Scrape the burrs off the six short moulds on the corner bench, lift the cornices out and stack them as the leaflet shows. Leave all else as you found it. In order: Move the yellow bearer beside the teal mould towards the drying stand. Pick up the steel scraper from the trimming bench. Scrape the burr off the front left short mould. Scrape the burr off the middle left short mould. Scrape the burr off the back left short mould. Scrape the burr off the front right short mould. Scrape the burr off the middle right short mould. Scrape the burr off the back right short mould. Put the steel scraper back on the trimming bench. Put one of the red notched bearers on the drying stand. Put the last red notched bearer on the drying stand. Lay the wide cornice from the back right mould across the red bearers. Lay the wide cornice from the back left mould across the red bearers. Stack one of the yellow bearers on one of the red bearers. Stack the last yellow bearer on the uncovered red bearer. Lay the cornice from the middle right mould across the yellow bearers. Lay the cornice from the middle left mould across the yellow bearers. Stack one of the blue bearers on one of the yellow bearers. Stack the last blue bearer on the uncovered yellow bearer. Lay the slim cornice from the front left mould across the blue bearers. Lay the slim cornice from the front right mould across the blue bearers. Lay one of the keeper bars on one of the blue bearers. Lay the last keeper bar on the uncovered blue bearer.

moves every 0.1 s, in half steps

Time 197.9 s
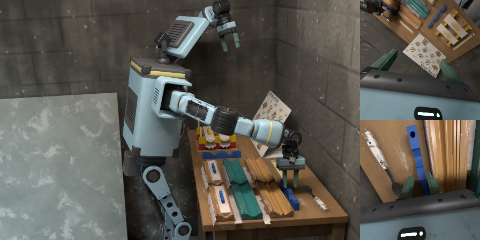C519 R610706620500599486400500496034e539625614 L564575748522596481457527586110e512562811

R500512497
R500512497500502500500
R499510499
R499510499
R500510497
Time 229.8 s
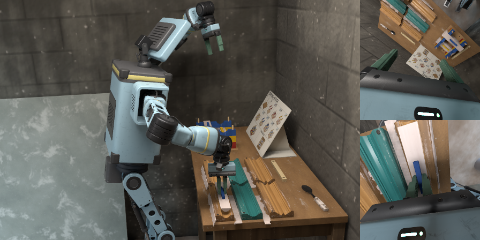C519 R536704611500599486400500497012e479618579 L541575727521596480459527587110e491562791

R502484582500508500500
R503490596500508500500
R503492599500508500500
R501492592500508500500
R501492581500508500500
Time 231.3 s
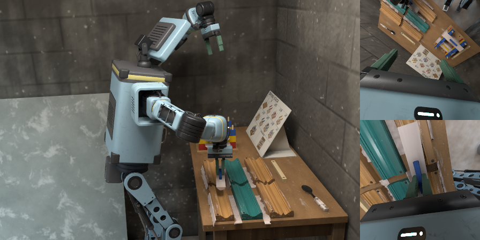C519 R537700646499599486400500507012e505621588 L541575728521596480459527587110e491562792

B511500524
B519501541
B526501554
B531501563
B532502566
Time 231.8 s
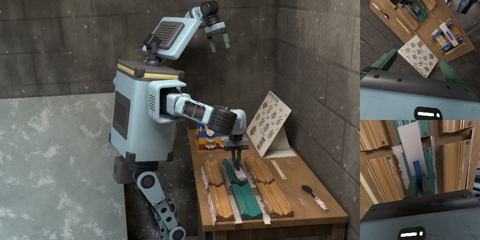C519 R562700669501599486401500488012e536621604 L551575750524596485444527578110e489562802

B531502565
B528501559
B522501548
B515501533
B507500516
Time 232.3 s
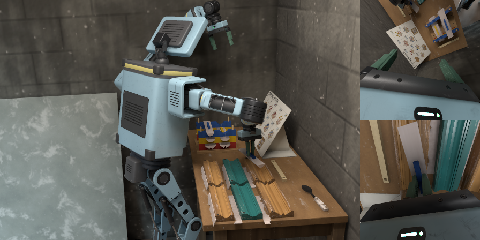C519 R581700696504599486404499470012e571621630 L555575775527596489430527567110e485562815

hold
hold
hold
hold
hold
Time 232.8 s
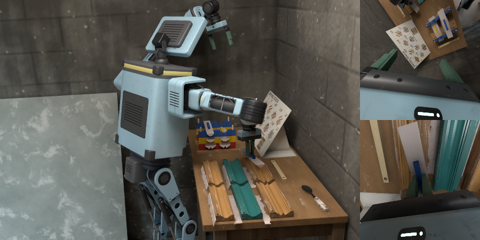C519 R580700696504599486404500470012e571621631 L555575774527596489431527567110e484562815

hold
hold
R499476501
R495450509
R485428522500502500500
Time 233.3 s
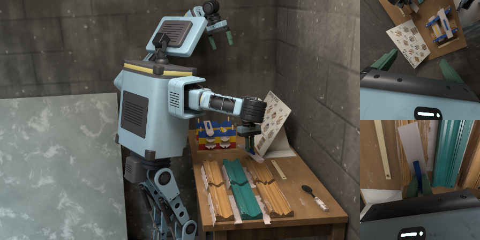C519 R579693697504599487404500471012e571620630 L555575774527596489431527567110e485562815

R473420538500504500500
R459430555500506500500
R451446569499508499500
R446462578500508500500e555482593
R441476582500508500500e554482606
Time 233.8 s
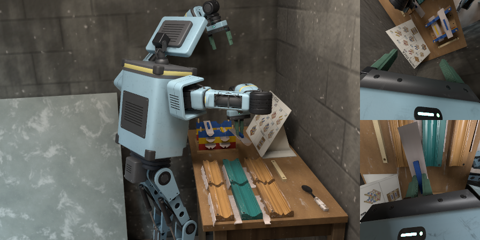C519 R567678715504599486403500477012e581616645 L555575774527596489430527567110e485562815

R442486585500510500500e547488616
R443490586501510501500e537492621
R449494589501508501500e527492622
R457496595500508500500e518496624
R469494600500510500500e506496619
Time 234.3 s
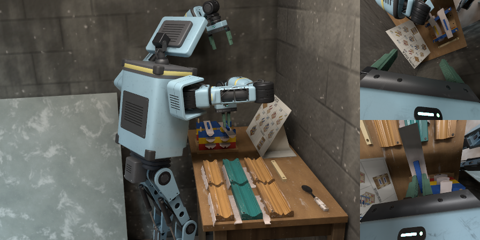C519 R554675740502599485401500486012e591614679 L555574774527596489431527567110e485562815

R476496601501510501500e497496608
R484496601503508500500
R493496601501508499500
R500496596500508500500
R504496586501508501500
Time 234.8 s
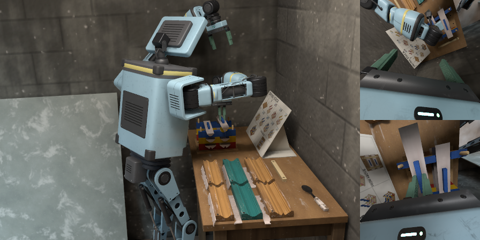C519 R551674767501599485400500494012e588614706 L555575774527596489431527567110e485562815

R505496565
R505498541501502499500
R505498518
hold
hold
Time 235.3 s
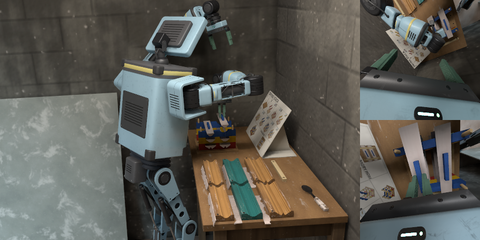C519 R552674775501599486400500496012e586614714 L555575774527596489431527567110e485562815

R500500500
R500502500
R499518501
R499534501
R499544501e499518504
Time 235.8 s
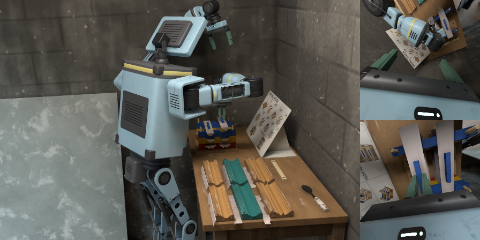C519 R552679775501599486400500496012e586616715 L555575774527596489431527567110e485562815

R497544500e500518503
R499536499e499516501 L500500500
R499526499500502500512
R500510500
R500504500
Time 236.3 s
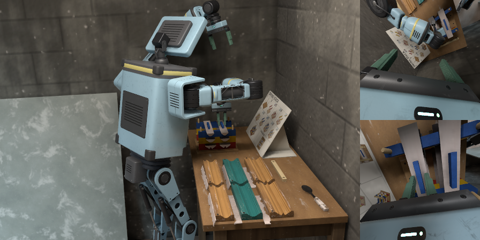C519 R552686775501599486400500497024e585620715 L555575774527596489431527567110e485562815

hold
hold
R500500500
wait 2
R500476497
R503452489500500500517
R507440463
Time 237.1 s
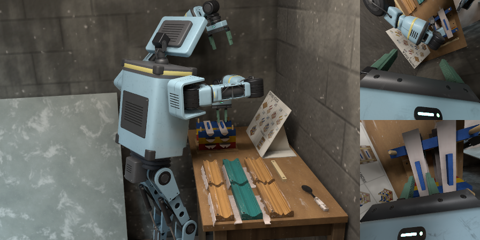C519 R552680773501599486400500497037e586617714 L555575774527596489431527567110e485562815

R511444436
R516466413
R520492403500498500500
R526510400e515500396
R534518403e508502392
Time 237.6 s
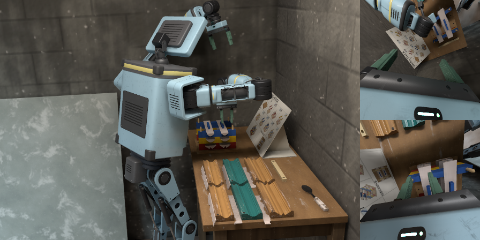C519 R557675748501599487400501496041e591614691 L555575774527596489431527567110e485562816

R543520408499500501500
R550520412
R556520415
R561520418
R564518420
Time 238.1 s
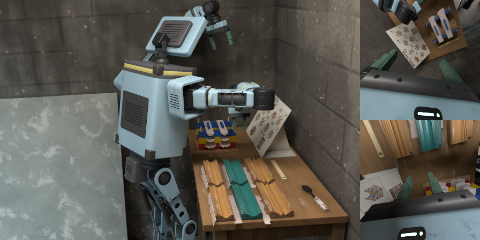C519 R572681725500599487400500496041e587617660 L555575774527596489431527567110e485562816

R566518422
R569520425500498500500
R570522426
R572522427
R572524427
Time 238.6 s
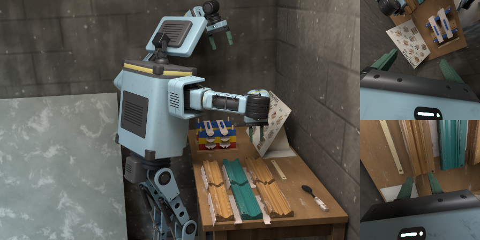C519 R591686704500599487400500495041e577619638 L555575774527596489431527567110e485562816

R570528429
R567532432
R566540433
R562550437500498500500
R551558449
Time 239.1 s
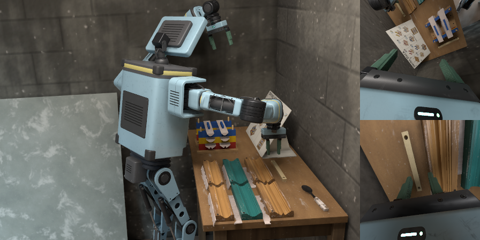C519 R608698685500599487400500494041e570620630 L555575774527596489431527567110e485562815

R540562461499500499500
R523554478e510504512
R508540491
R503518500
hold
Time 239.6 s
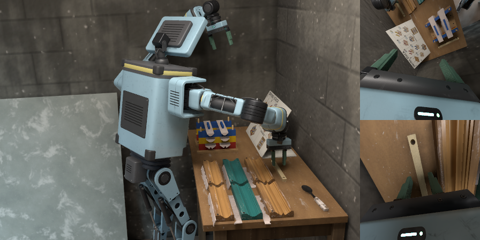C519 R613708681501599486400500494041e572622632 L555575774527596489431527567110e485562815

hold
hold
R500514500
R501526499500502500500
R501532496
R501532496500502500500
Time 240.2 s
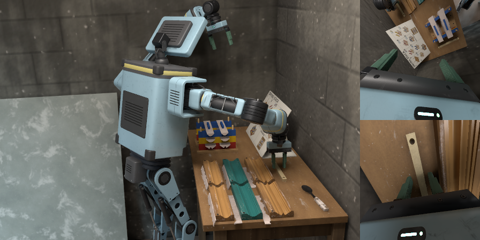C519 R613713680501599486400500495041e573623633 L555575774527596489431527567110e485562815

R500528497
R500520497
R500510497
hold
hold
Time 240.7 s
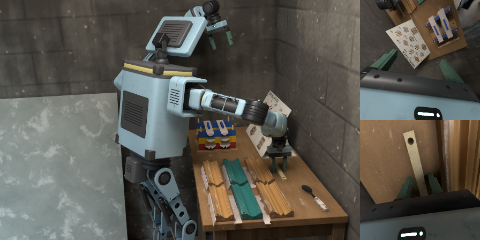C519 R613717680501599486400500496041e574624634 L555575774527596489431527567110e485562815

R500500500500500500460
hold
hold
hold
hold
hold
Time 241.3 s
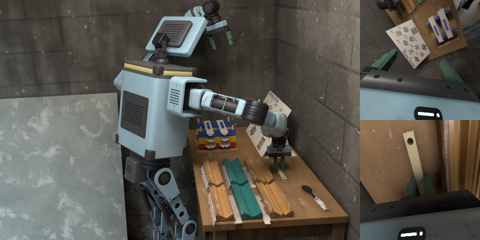C519 R613717680501599486400500496019e574624634 L555575774527596489431527567110e485562815

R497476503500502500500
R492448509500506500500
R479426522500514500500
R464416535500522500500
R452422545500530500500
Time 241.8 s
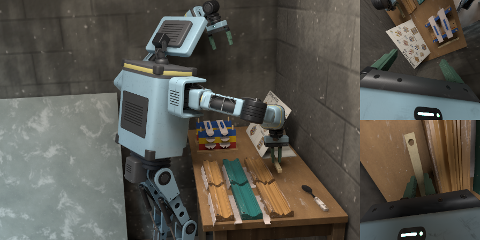C519 R608703684500599486400501506020e571621631 L555575774527596489431527567110e485562815

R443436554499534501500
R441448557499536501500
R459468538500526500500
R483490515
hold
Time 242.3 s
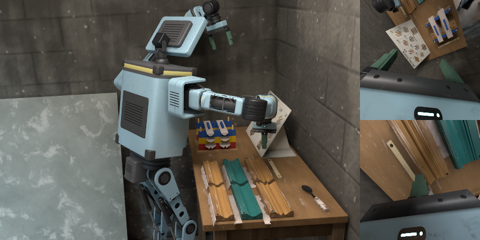C519 R597691695497599487405501530000e573620632 L555575774527596489431527567110e485562815

hold
hold
R510512493500492500537
R519526485500484500500
R530538477500478500500
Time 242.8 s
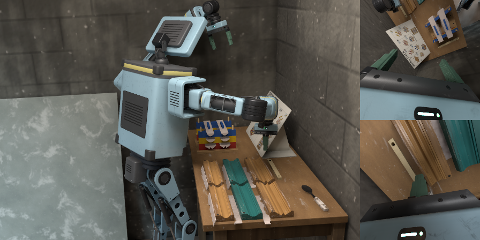C519 R599694694497599486403500524000e573620632 L555575774527596489431527567110e485562815

R537546472500472500500
R539548471500472500500
R535544475500474500500
R525532482500480500500
R515522487500488500500
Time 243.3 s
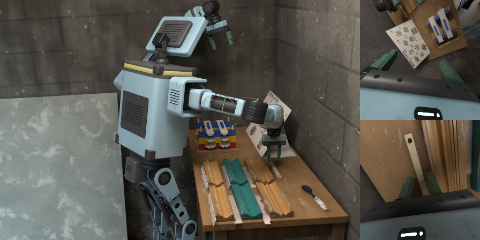C519 R608706687500599486400500501037e573622633 L555575774527596489431527567110e485562815

R508510494500494500500
hold
hold
hold
R500512497
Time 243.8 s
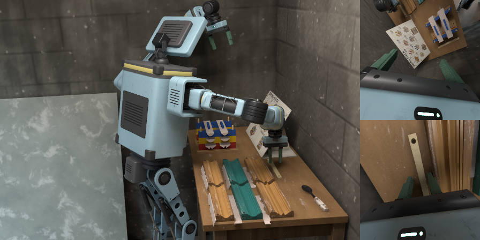C519 R609707686500599486400500498037e573623633 L555575774527596489431527567110e485562815

R500526494
R498536493
R500536494
R501532496
R500524497
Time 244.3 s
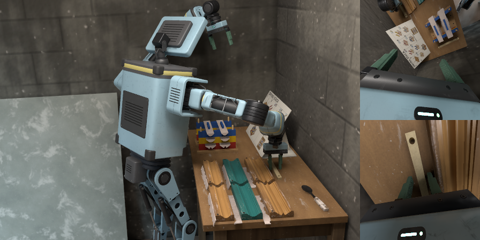C519 R609716684500599486400500498037e574625635 L555575774527596489431527567110e485562815

R500514497
hold
hold
R499500501500500500463
hold
hold
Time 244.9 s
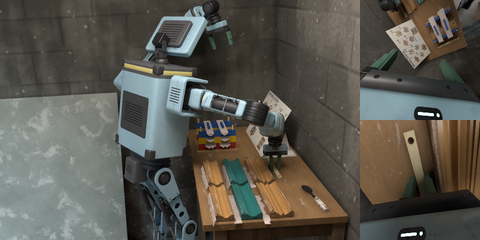C519 R609717684500599486400500498020e574625635 L555575774527596489431527567110e485562815

hold
hold
hold
R500472500
R500442500
R493418507500506500500
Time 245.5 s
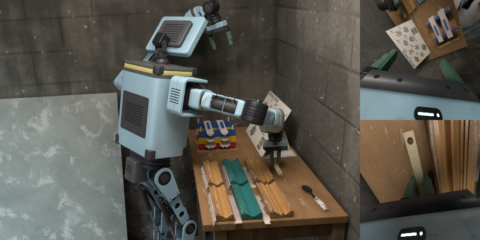C519 R609709684500599486400500499019e573624633 L555575774527596489431527567110e485562815

R482410516500512500500
R464422532500522500500
R449442548500532500500
R442458555500538500500
R441468557499538501500e521492525
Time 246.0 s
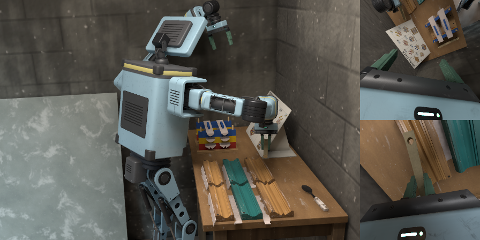C519 R597692696497599487403501525019e572621632 L555575774527596489431527567110e485562815

R439474555500538503500
R441476557500538500500
R439480555500538500500
R441480557501538501500
R441480557501538501500
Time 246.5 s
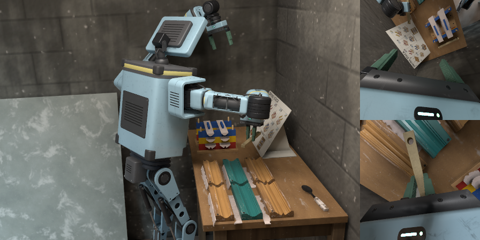C519 R581685712492599489418500558019e579620641 L555575774527596489431527567110e485562815

R441482557500538500500
R441482557500538500500e525494552
R441482557500538500500
R441480557500538500500
R441482557501538501500
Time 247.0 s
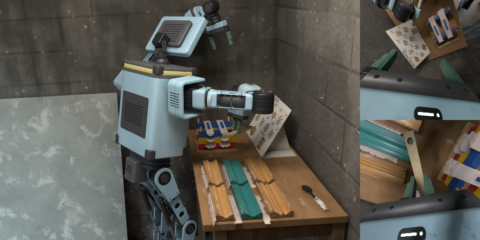C519 R564680727489599492444500583019e586619655 L555575774527596489431527567110e485562815

R441482557501538501500
R441482557500540500500
R441482557500540500500e515490572
R442480555500538500500e512486572
R442480555503536500500e508488573
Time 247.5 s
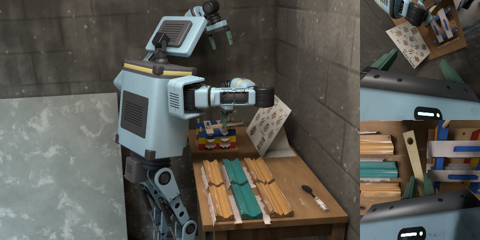C519 R548675743486599497477500597019e590618675 L555575774527596489431527567110e484562815

R445484552501536501500
R457486542500528500500
R473490529500518500500
R486496515501510501500
hold
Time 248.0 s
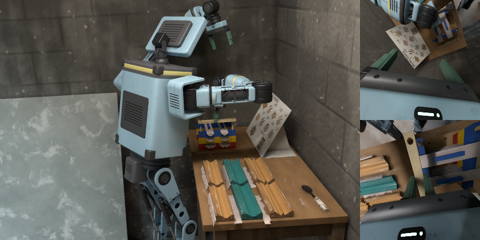C519 R540672752485599500496500600019e591616688 L555575774527596489431527567110e485562815

R501500499
hold
R500502503
R499510513
R501522523499500499500
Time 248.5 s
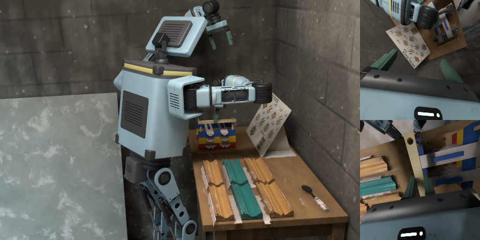C519 R540674753486599500496500600019e591617689 L555575774527596489431527567110e485562815

R501528520
R500530511
R499528504
R499526501
R500516500
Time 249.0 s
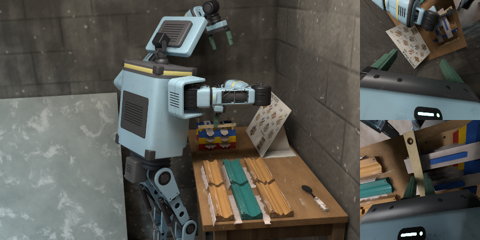C519 R540682756486599499496500600019e591621693 L555575774527596489431527567110e485562815

hold
hold
R501506501
R501514501
R501518501
R501516499500500500513
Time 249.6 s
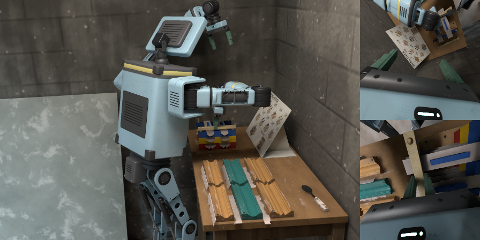C519 R540684756486599499496500600019e590623693 L555575774527596489431527567110e485562815

hold
R500502500
hold
hold
hold
R500476500
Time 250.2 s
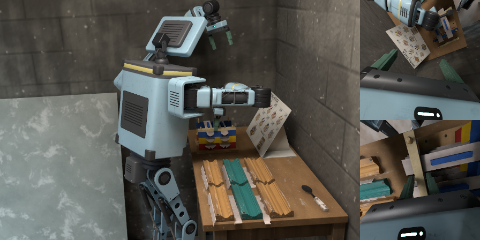C519 R540685756486599499496500600032e590624693 L555575774527596489431527567110e485562815

R500450503500500500508
R501434523e499458521
R497434547e494456544
R494460577500498500500
R494492596
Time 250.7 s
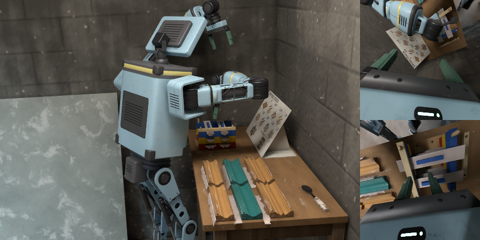C519 R540671768486599499495500600040e589615702 L555575774527596489431527567110e484562815

R493510603500498500500
R493514606
R493514606501498499500
R493516603
R493516603
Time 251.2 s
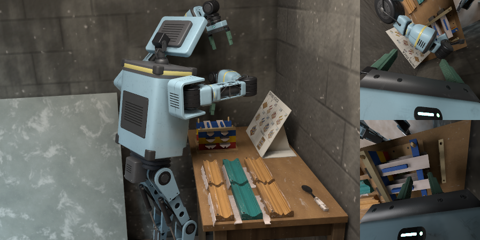C519 R538674797486599499494501600040e580618726 L555575774527596489431527567110e485562815

R493522603503498500500e447508579
R494536596
R497554585
R499578559
R498594531
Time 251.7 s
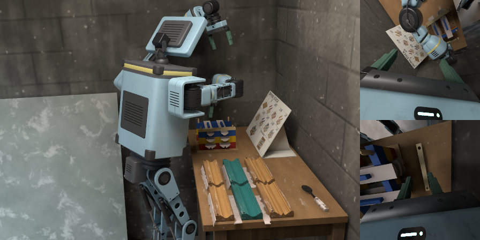C519 R538688818486599499493500600040e566625745 L555575774527596489431527567110e485562815

R500600511
R500592503e482544505
R503570500500498500500e486530503
R501544501
R499524499
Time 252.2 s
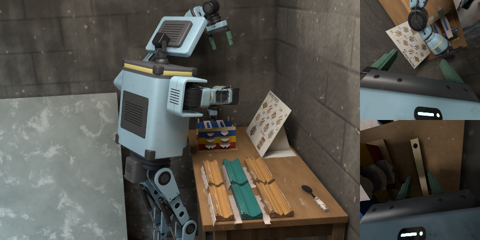C519 R537707819486599499492500600040e561636747 L555575774527596489431527567110e485562815

hold
hold
hold
R503514503500502500500
R507528504500504500500
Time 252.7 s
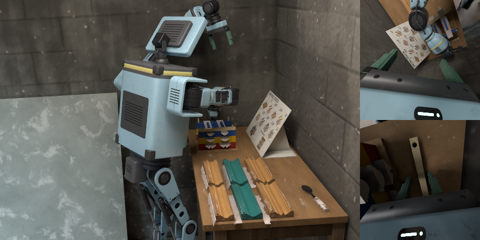C519 R538709819486599499493500600040e560637747 L555575774527596489431527567110e485562815

R507534504
R504534504500502500500
R500530503
R497522500
R497510500
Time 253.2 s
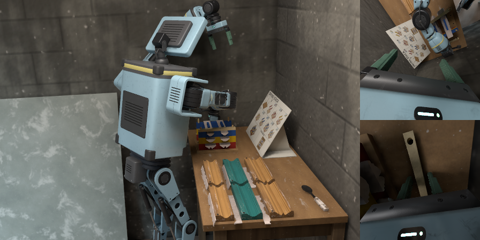C519 R539717820486599499494500600040e557641748 L555575774527596489431527567110e485562815

R500504500
hold
R500500500500500500460
hold
hold
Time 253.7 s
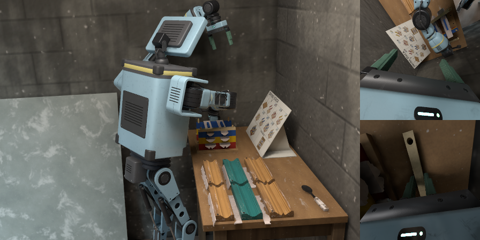C519 R539717820486599499494500600020e557642748 L555575774527596489431527567110e485562815

hold
hold
hold
R500478500
R500452497
R501424493e528454491
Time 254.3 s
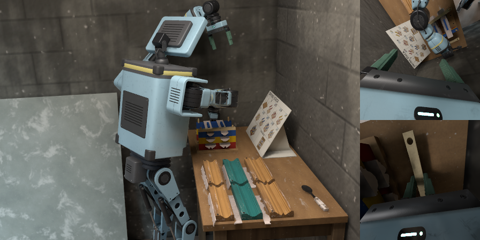C519 R539710820486599499494500600019e559639747 L555575774527596489431527567110e485562815

R501408487e534446488
R502402480e536444482
R501406470e537448475
R502408458500502500500e540450466
R503416445e543454458
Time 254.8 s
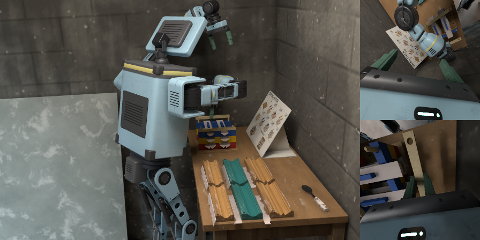C519 R539684811487599500495499600019e569624740 L555575774527596489431527567110e485562815

R502428433e545460449
R504440424e546466442
R503452421499502501500
R504466424
R501486443497502500500
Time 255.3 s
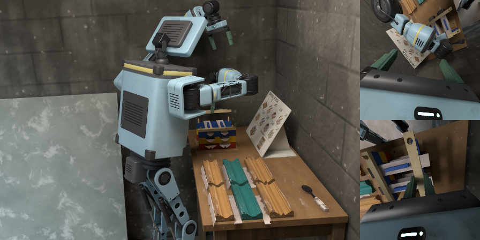C519 R539671791486599501496499600019e581616724 L555575774527596489431527567110e485562816

R499504469
R498510487
R500504497
hold
hold
R499514513
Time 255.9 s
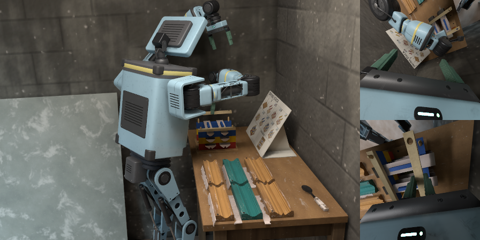C519 R539672789486599499497500600019e583616722 L555575774527596489431527567110e485562815

R499528524
R499534524
R500532514
R499530504
R500526500
